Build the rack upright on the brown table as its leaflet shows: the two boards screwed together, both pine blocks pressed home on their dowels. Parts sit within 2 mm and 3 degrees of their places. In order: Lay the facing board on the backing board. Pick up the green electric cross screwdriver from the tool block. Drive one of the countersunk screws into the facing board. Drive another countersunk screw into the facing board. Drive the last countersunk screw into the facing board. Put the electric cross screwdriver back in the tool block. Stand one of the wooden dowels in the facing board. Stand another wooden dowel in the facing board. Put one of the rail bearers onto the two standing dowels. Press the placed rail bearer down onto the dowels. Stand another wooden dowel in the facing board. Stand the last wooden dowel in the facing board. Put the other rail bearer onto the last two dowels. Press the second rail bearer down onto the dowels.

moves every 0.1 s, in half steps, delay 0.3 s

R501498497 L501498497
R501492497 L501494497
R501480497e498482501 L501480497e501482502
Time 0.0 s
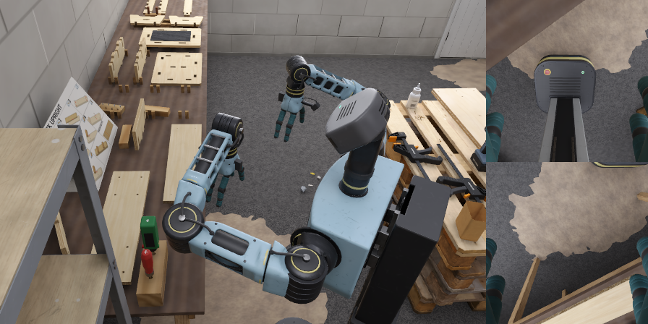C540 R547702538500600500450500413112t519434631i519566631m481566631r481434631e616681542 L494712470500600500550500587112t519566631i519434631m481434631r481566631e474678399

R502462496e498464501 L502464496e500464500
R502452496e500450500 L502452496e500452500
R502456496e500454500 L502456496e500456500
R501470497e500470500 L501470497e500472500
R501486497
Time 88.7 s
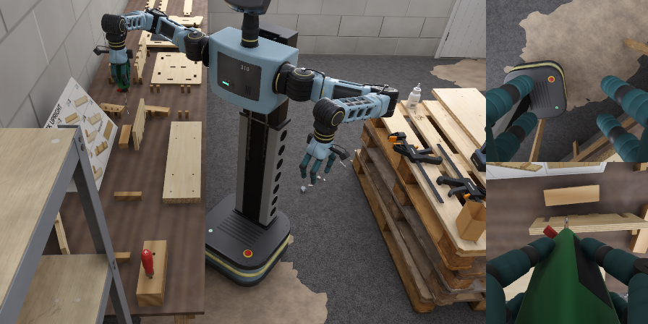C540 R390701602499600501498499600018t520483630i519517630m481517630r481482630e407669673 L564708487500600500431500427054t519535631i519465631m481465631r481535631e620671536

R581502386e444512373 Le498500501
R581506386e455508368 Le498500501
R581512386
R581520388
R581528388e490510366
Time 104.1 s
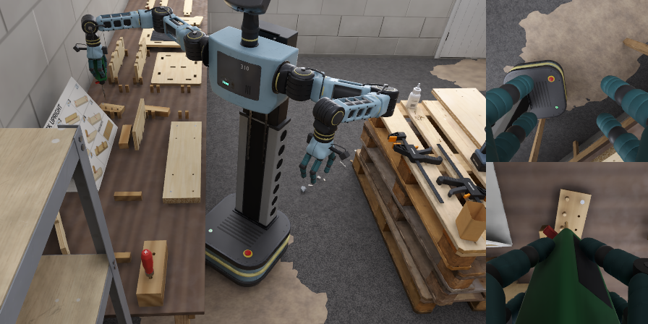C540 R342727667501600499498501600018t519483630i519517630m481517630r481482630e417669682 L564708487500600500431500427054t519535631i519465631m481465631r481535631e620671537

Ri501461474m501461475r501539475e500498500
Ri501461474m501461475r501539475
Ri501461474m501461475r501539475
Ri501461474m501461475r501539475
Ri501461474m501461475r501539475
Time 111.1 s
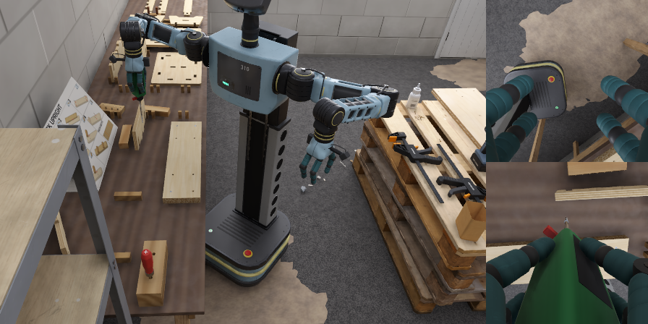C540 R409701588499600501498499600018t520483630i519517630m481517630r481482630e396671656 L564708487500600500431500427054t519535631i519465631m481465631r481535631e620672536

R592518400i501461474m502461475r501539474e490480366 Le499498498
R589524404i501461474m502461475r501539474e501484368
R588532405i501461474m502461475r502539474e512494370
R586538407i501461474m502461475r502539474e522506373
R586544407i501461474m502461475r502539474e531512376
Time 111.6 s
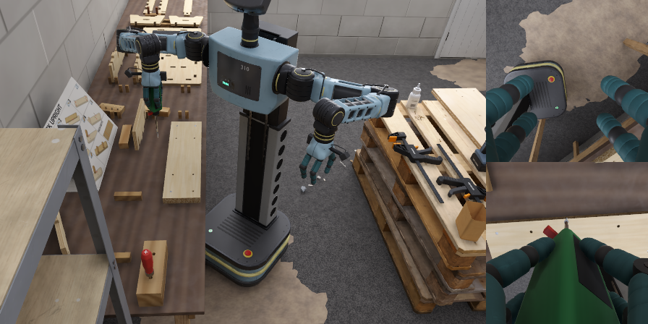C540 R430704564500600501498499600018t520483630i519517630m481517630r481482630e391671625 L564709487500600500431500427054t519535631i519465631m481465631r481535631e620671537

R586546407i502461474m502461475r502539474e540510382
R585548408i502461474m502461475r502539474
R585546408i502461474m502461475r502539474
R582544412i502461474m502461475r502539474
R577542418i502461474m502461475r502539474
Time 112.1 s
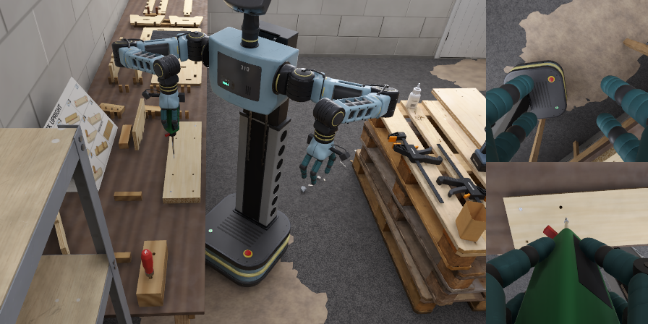C540 R446713545500600501498499600018t520483630i519517630m481517630r481482630e398673598 L565709487500600500431500427054t519535631i519465631m481465631r481535631e620671537

R563534432i502461474m502461475r502539474
R546524451i502461474m502461475r502539474
R527514472i502461474m502461475r502539474
Ri502461474m502461475r502539474
Ri502461474m502461475r502539474
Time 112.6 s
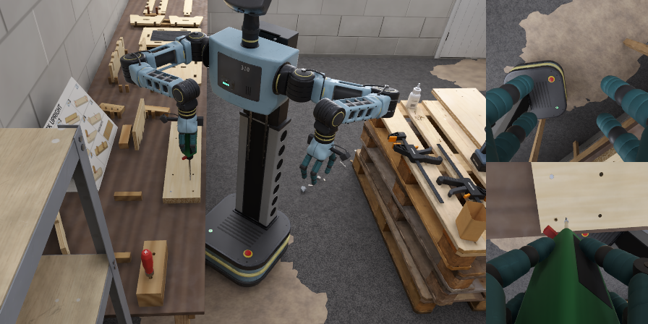C540 R462722527500600502498498600018t520483630i519517630m481517630r481482630e410676581 L565709487500600500431500427054t519535631i519465631m481465631r481535631e620671537

Ri502461474m502461475r502539474
Ri502461474m502461475r502539474
Ri502461474m502461475r502539474
Ri502461474m502461475r502539474
Ri502461474m502461475r502539474
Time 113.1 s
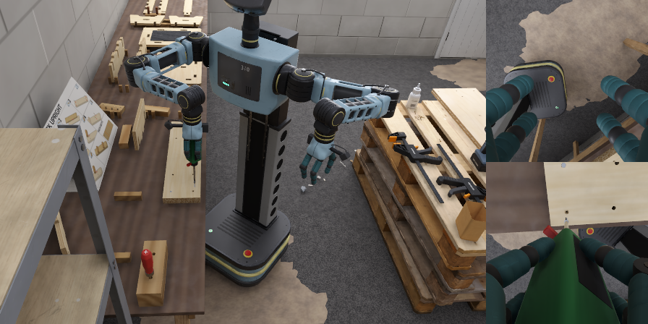C540 R464724524500600500498500600018t520483630i519517630m481517630r481482630e412676579 L565709487500600500431500427054t519535631i519465631m481465631r481535631e620671537

R499496506i502461474m502461475r502539474
Ri502461474m502461475r502539474
Ri502461474m502461475r502539474
R498498504i502461474m502461475r502539474
Ri502461474m502461475r502539474
Ri502461474m502461475r502539474
R497502502i502461474m502461475r502539474
R492512503i502461474m502461475r502539474
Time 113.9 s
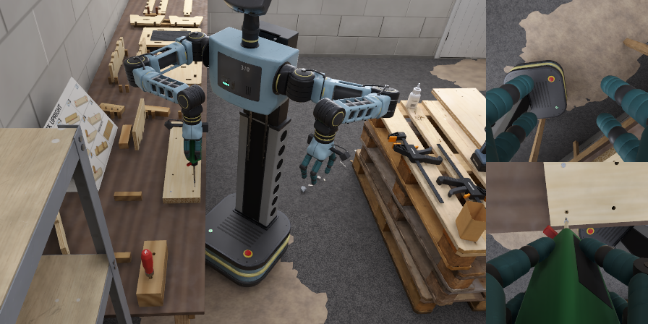C540 R464724525500600500498500600018t520483630i519517630m481517630r481482630e411676580 L565709487500600500431500427054t519535631i519465631m481465631r481535631e620671537

R488520504i502461474m502461475r502539474
R488522504t498525488i502461474m502461475r502539474
R492518503i502461474m502461475r502539474
R498516504i502461474m502461475r502539474
R501516504i502461474m502461475r502539474
R501520504i502461474m502461475r502539474
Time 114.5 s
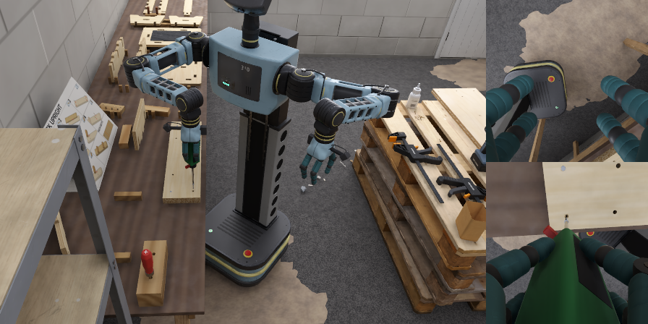C540 R462727524500600500498500600018t519483630i519517630m481517630r481482630e410678581 L565709487500600500431500427054t519535631i519465631m481465631r481535631e620671537

R499522503i502461474m502461475r502539474
R499524503i502461474m502461475r502539474
R499520503i502461474m502461475r502539474
R499512503i502461474m502461475r502539474
Ri502461474m502461475r502539474
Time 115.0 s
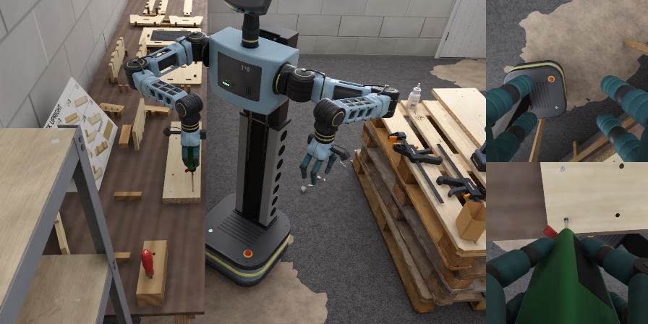C540 R462732525500600500498500600018t519483630i519517630m481517630r481482630e410680581 L565709487500600500431500427054t519535631i519465631m481465631r481535631e620671537

R499508503i502461474m502461475r502539474
Ri502461474m502461475r502539474
Ri502461474m502461475r502539474
Ri502461474m502461475r502539474
R498508504i502461474m502461475r502539474
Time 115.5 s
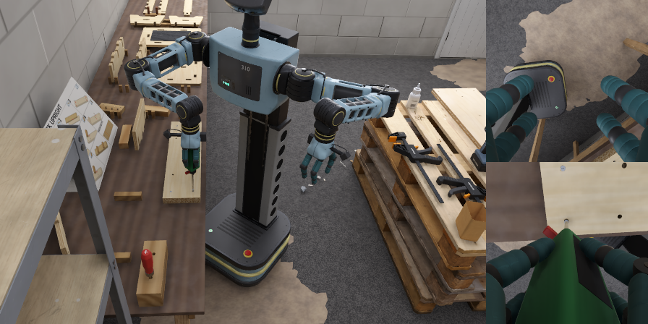C540 R462733525500600500498500600018t519483630i519517630m481517630r481482630e411681581 L565709487500600500431500427054t519535631i519465631m481465631r481535631e620671537

Ri502461474m502461475r502539474
Ri502461474m502461475r502539474
R499508503i502461474m502461475r502539474
Ri502461474m502461475r502539474
R499508503i502461474m502461475r502539474
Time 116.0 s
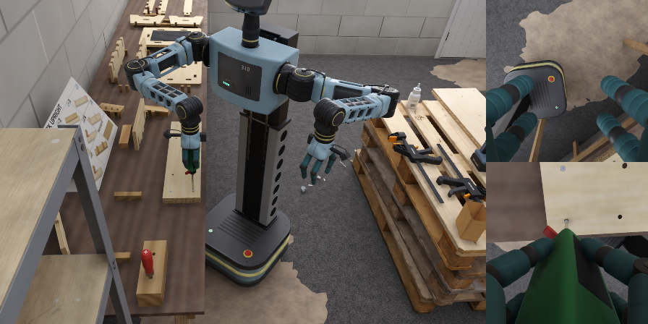C540 R462734525500600500498500600018t519483630i519517630m481517630r481482630e410681581 L565709487500600500431500427054t519535631i519465631m481465631r481535631e620671537

Ri502461474m502461475r502539474
Ri502461474m502461475r502539474
R499508503i502461474m502461475r502539474
Ri502461474m502461475r502539474
R499508503i502461474m502461475r502539474
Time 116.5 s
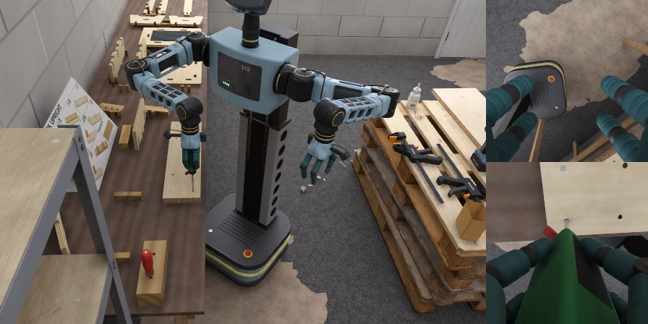C540 R462734525500600500498500600018t519483630i519517630m481517630r481482630e411681581 L565709487500600500431500427054t519535631i519465631m481465631r481535631e620671537

Ri502461474m502461475r502539474
R498510504i502461474m502461475r502539474
Ri502461474m502461475r502539474
Ri502461474m502461475r502539474
Ri502461474m502461475r502539474
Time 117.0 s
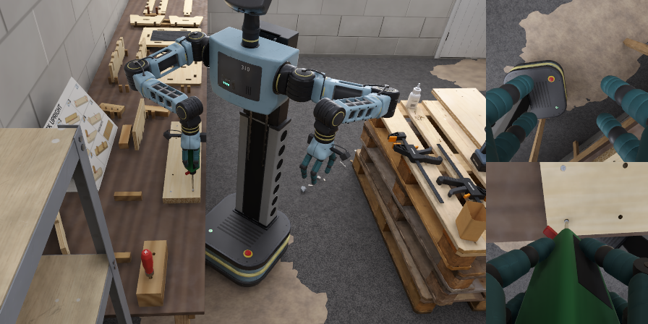C540 R462734525500600500498500600018t519483630i519517630m481517630r481482630e411681581 L565709487500600500431500427054t519535631i519465631m481465631r481535631e620671537

Ri502461474m502461475r502539474
Ri502461474m502461475r502539474
R499510503i502461474m502461475r502539474
Ri502461474m502461475r502539474
Ri502461474m502461475r502539475
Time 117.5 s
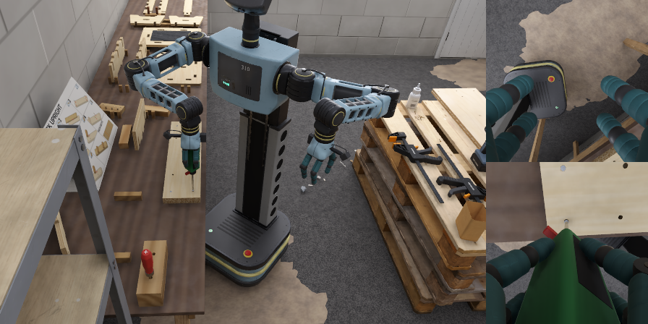C540 R462734525500600500497500600018t519483630i519517630m481517630r481482630e410681581 L565709487500600500431500427054t519535631i519465631m481465631r481535631e620671537

Ri502461474m502461475r502539475
Ri502461474m502461475r502539474
R498510504i502461474m502461475r502539474
Ri502461474m502461475r502539474
Ri502461474m502461475r502539475
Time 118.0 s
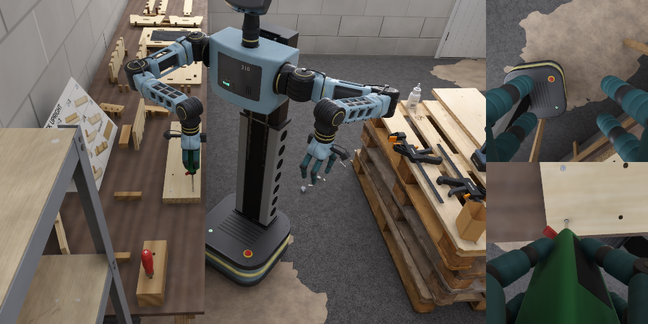C540 R462734525500600500497500600018t519483630i519517630m481517630r481482630e411681581 L565709487500600500431500427054t519535631i519465631m481465631r481535631e620671537

R499510503i502461474m502461475r502539475
Ri502461474m502461475r502539474
Ri501461474m502461475r502539474
Ri501461474m502461475r502539474
R498510504i501461474m502461475r502539475
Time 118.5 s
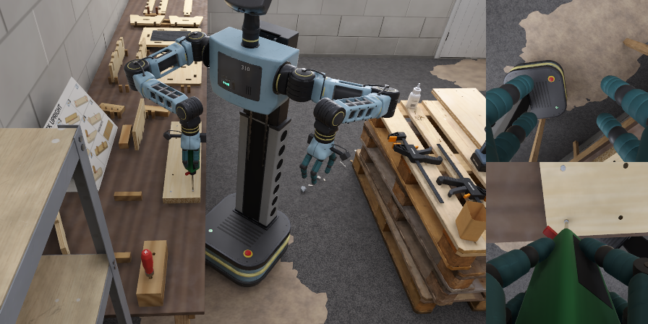C540 R462735525500600500497500600018t519483630i519517630m481517630r481483630e411681581 L565708487500600500431500427054t519535631i519465631m481465631r481535631e620671537

Ri501461474m502461475r501539475
R498510504i501461474m502461475r501539475
R499512503i501461474m501461475r501539474
Ri501461474m501461475r501539474
Ri501461474m501461475r501539475
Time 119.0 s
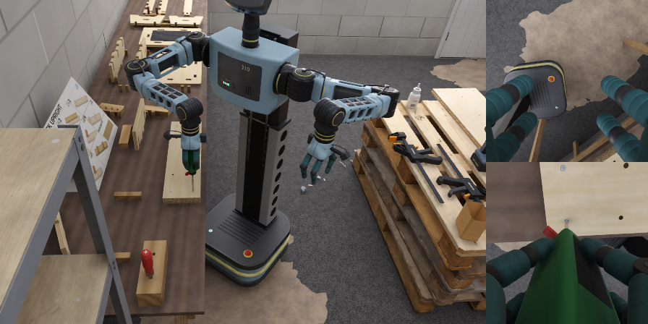C540 R462735525500600500497500600018t519483630i519517630m481517630r481483630e410681581 L565708487500600500431500427054t519535631i519465631m481465631r481535631e620671537

Ri501461474m501461475r501539475
Ri501461474m501461475r501539475
Ri501461474m501461475r501539474
R498512504i501461474m501461475r501539474
Ri501461474m501461475r501539475
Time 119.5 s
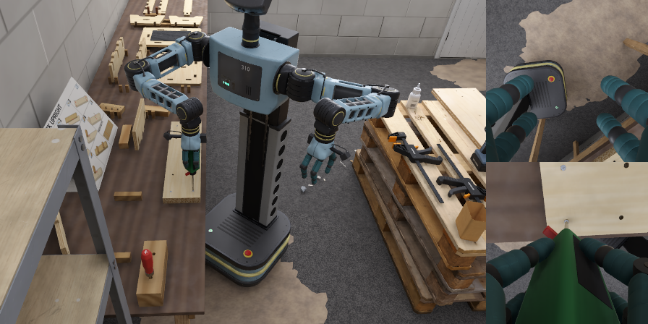C540 R463735525500600500497500600018t519483630i519517630m481517630r481483630e411682581 L565708487500600500431500427054t519535631i519465631m481465631r481535631e620671536

Rt499525488i501461474m501461475r501539475
Ri501461474m501461475r501539475
R498512501i501461474m501461475r501539475
Ri501461474m501461475r501539474
Ri501461474m501461475r501539474
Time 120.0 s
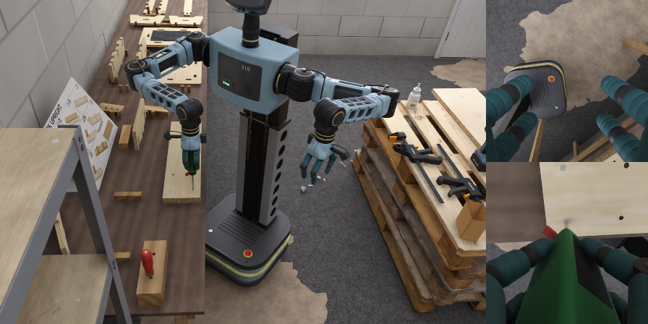C540 R462735525500600500497500600018t519483630i519517630m481517630r481483630e411682581 L565708487500600500431500427054t519535631i519465631m481465631r481535631e620671536

R498512504i501461474m501461475r501539474
Ri501461474m501461475r501539475
R498512504i501461474m501461475r501539475
Ri501461474m501461475r501539475
Ri501461474m501461475r501539474
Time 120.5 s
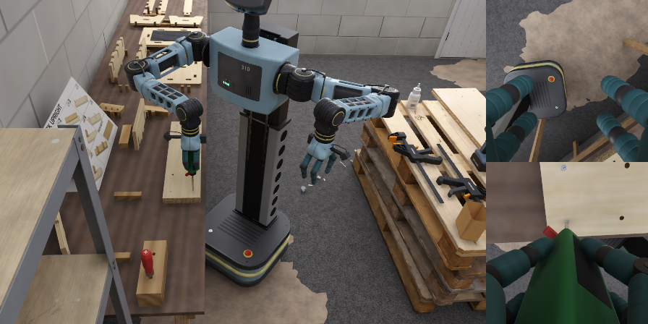C540 R462735524500600500497500600018t519483630i519517630m481517630r481483630e411682581 L565708487500600500431500427054t519535631i519465631m481465631r481535631e620671536

Ri501461474m501461475r501539475
Ri501461474m501461475r501539475
Ri501461474m501461475r501539475
Ri501461474m501461475r501539475
Ri501461474m501461475r501539475
Ri501461474m501461475r501539475
Ri501461474m501461475r501539475
Ri501461474m501461475r501539475
Ri501461474m501461475r501539475
Ri501461474m501461475r501539475
Ri501461474m501461475r501539475
Ri501461474m501461475r501539475
R499512503i501461474m501461475r501539475
Ri501461474m501461475r501539475
Ri501461474m501461475r501539475
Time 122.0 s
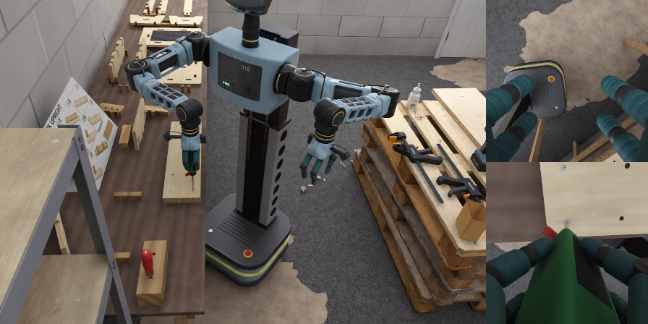C540 R463736525500600500497500600018t519483630i519517630m481517630r481483630e411682581 L565708487500600500431500427054t519535631i519465631m481465631r481535631e620671536

Ri501461474m501461475r501539474
R498514504i501461474m501461475r501539474
Ri501461474m501461475r501539475
Ri501461474m501461475r501539475
Rt499526486i500462475
R497504502
R497484502
R497462502
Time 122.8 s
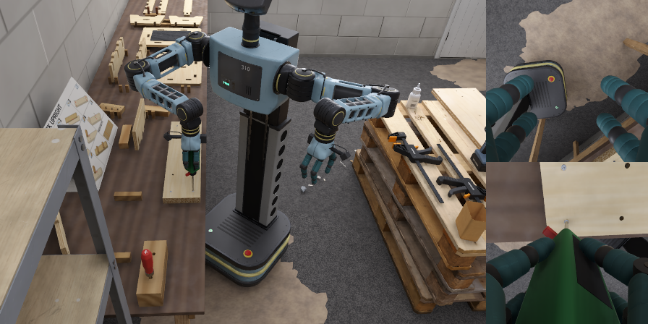C540 R463736525500600500496500600018t519483630i519517630m481517630r481483630e411682581 L565708487500600500431500427054t519535631i519465631m481465631r481535631e620671536

R499442503
R501442504
R502460506
hold
hold
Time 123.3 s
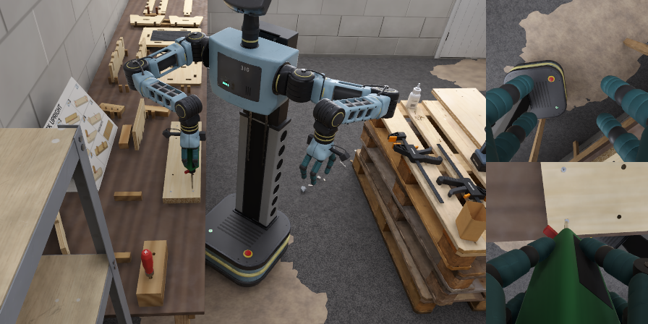C540 R462730524500600500498500600018t520483629i519517630m481517630r481482630e410678581 L564709487500600500431500427054t519535631i519465631m481465631r481535631e620671537

hold
hold
B502501500
B509505502
B520511505
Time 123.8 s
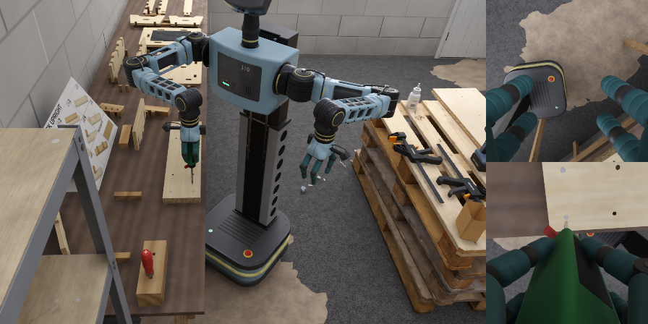C540 R462726525500600500498500600018t520483629i519517630m481517630r481482630e410678581 L565709487500600500431500427054t519535631i519465631m481465631r481535631e620671537

R499500496 B532517507
B542522509
B549526510
B552529511
B552529512
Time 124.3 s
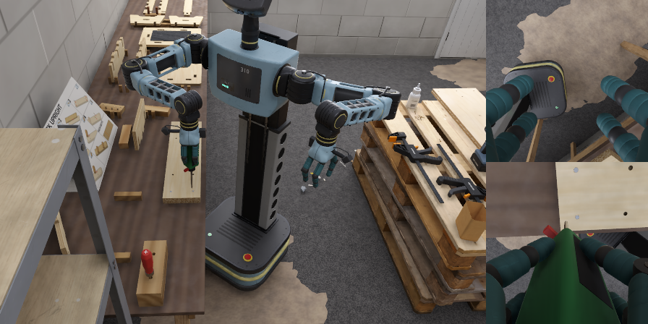C540 R462726511500600500496500600018t520483629i519517630m481517630r481482630e409678565 L565708475500600500433500426054t519535631i519465631m481465631r481535631e620671525

B550527511
B545524510
B536520508
B525514506
B514507503
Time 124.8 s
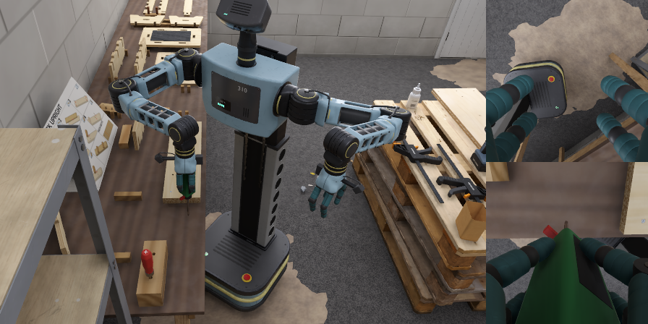C540 R463726480500600501492499600018t520483629i519517630m481517630r481482630e408678531 L567709448500600500435500424054t519535631i519465631m481465631r481535631e620671499

hold
hold
hold
hold
hold
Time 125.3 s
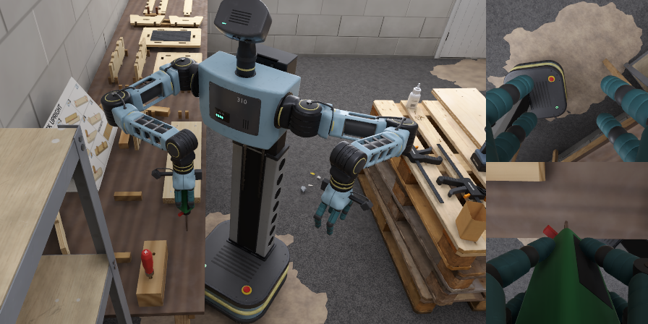C540 R463726470500600500491500600018t520483629i519517630m481517630r481482630e407678522 L568708439500600500437500423054t519535631i519465631m481465631r481535631e620671493

hold
hold
hold
R493488497500508500500
R487480485500518500500
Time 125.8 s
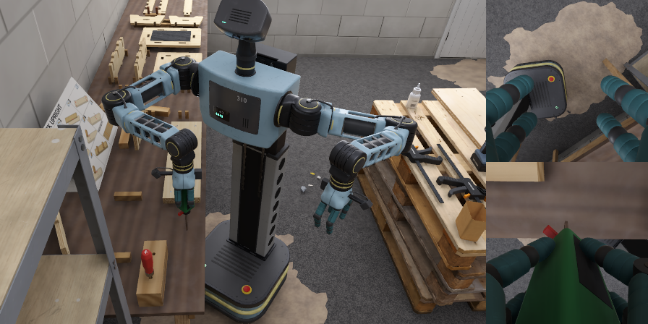C540 R463726469500600501491499600018t520483629i519517630m481517630r481482630e408678522 L568709439500600500437500423054t519535631i519465631m481465631r481535631e620671492

R480470470500530500500
R474466462500538500500
R467466455500542500500
R463472453500544500500
R462480451498546501500
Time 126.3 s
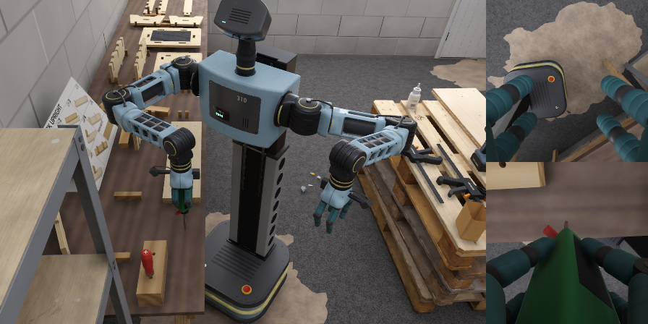C540 R461723466500600501503499600018t520483629i519517630m481517630r481482630e409676521 L568709439500600500437500423054t519535631i519465631m481465631r481535631e620671492

R463486450498546501500
R463492450498546501500
R463494450497546499500
R462496451497544499500
R464498452498542501500
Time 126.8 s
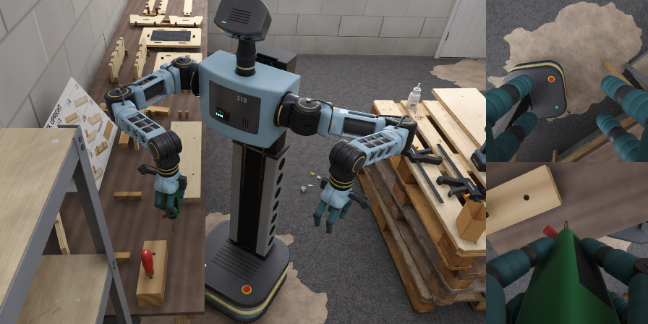C540 R452719454500600501539499592018t520483629i519517630m481517630r481482630e412673518 L568709439500600500437500423054t519535631i519465631m481465631r481535631e620671493

R470498460498534501500
R478498471498526501500
R487496485
hold
hold
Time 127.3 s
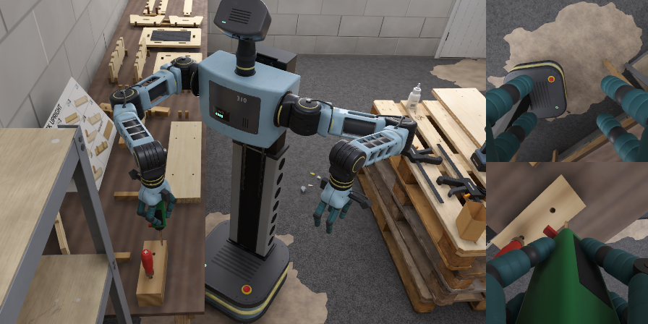C540 R446719444501600501562499578018t520483629i519517630m481517630r481482630e417672514 L568709439500600500437500423054t519535631i519465631m481465631r481535631e620671493

hold
hold
R489508505
R478520508
R472526509
R477526509
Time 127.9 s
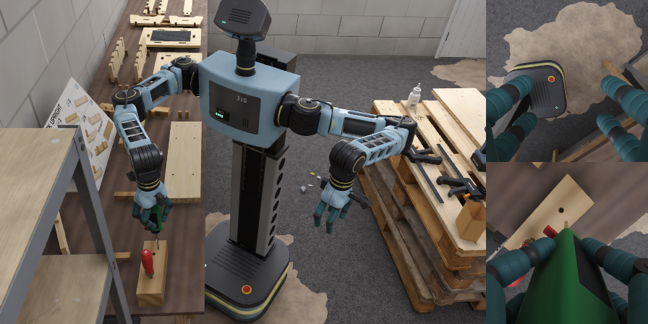C540 R445719442500600500565499576018t520483629i519517630m481517630r481482630e418672514 L568709439500600500437500423054t519535631i519465631m481465631r481535631e620671493

R486524505
R493524505
R498528504
R499536503
R499546503
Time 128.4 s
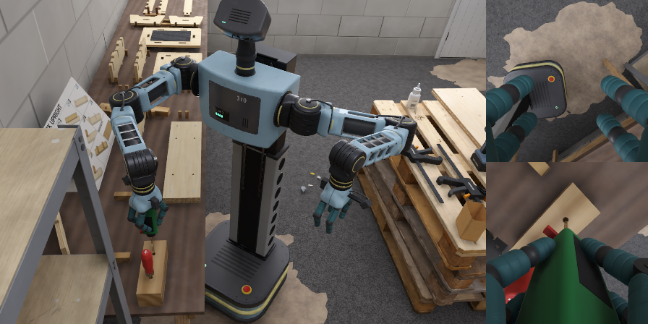C540 R440725443501600501565499576018t520483629i519517630m481517630r481482630e415675516 L568708439500600500437500423054t519535631i519465631m481465631r481535631e620671493

R499552503
R499548503
R501542504
R501530504
R501522504
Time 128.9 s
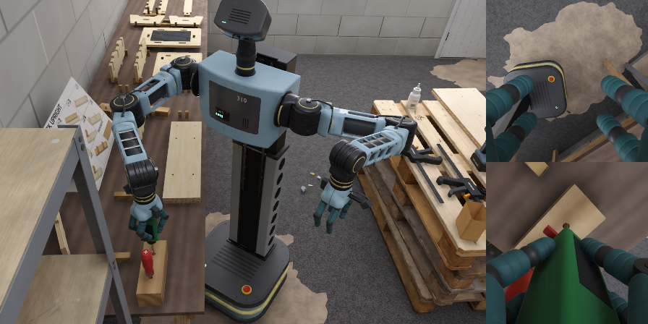C540 R440734443501600501565499576018t520483629i519517630m481517630r481482630e416680516 L568709439500600500437500423054t519535631i519465631m481465631r481535631e620671493

R499512506
hold
R499498503
hold
hold
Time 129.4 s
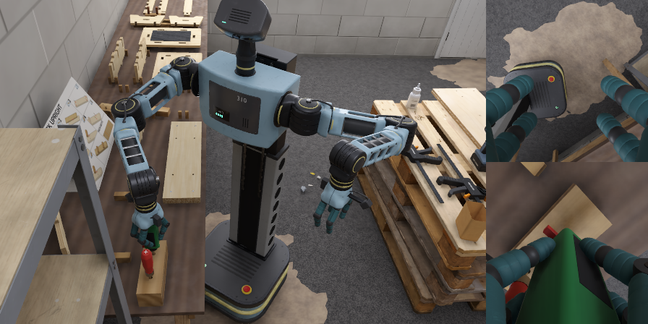C540 R440741443500600501565499576018t520483629i519517630m481517630r481482630e416682516 L568709439500600500437500423054t519535631i519465631m481465631r481535631e620671493

R499498503t499520491i501469483m501469483r501531483
Rt500507498i500489496m500489496r500511496
Rt500499500i500501500m500501500r500499500
Rt500497500i500503500m500503500r500497500
Rt499495500i500504500m500504500r500495500
Rt499482501i500517500m500517500r500483500
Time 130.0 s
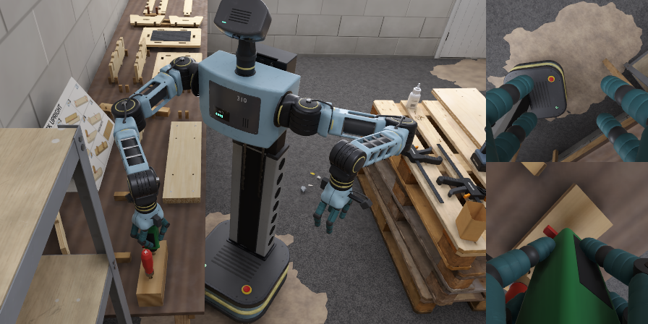C540 R440741443500600500565499576020t520483630i519519630m481518631r481482630e416682516 L568709439500600500437500423054t519535631i519465631m481465631r481535631e620671493

Rt499479501i500519500m500520500r500481500
Rt499486500i500513500m500514500r500486500
Rt499497500i500505500m500505500r500495500
hold
R498496504i500499500m500499500r500501500
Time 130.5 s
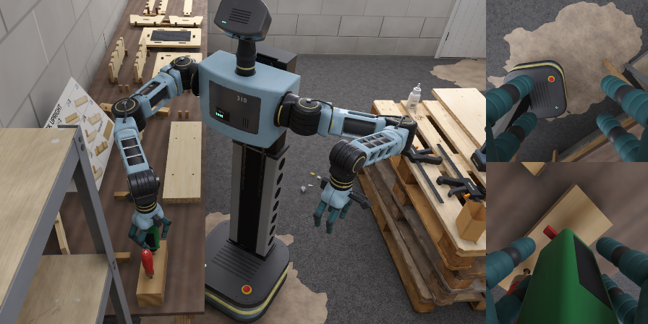C540 R440741443500600500565499576058t519462631i519536631m481536631r481464631e416682516 L568709439500600500437500423054t519535631i519465631m481465631r481535631e620671493

R499480503
R499460503
R499436503
R501420504
R499410503
R499408506
